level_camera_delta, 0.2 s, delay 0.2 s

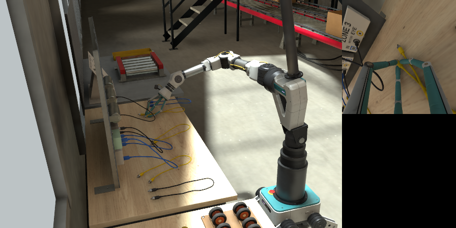R -208 974 2057, -67 66 -33, 59 75 29, 10, tips 0 -12 199, 11 3 199, -11 2 199. Base. Camera 986, -3 43 90, 100 7 0

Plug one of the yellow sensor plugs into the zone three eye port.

R491478499500502500490t500511496i485495495m515495495 B500500500
